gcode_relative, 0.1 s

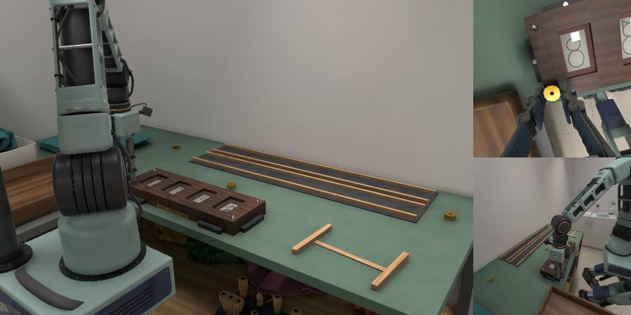R 343 332 61, 0 1 -100, 2 -100 -1, 24. Base. Camera -336 -601 512, 73 58 -35, 61 -79 -3

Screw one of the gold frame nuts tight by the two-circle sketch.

G91 G1 X0.0 Y0.0 Z0.0 A0.2 B0.0 C-12.0 S19.1
